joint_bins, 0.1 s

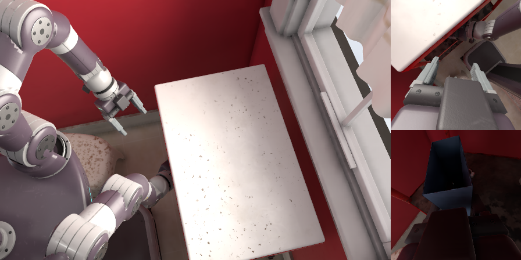R joints -53 88 30 55 19 -55 -1, 432 206 591, 72 51 -47, 57 -82 -2, 58. L joints 53 0 58 112 60 32 -160, 272 297 817, 30 -36 -88, -76 -64 0, 79. Torso joints 636. Camera 369 -164 1784, 8 37 -92, 98 -22 0

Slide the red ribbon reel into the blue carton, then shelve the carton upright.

128 129 128 127 128 128 128 145 128 128 128 128 128 128 128 215 128
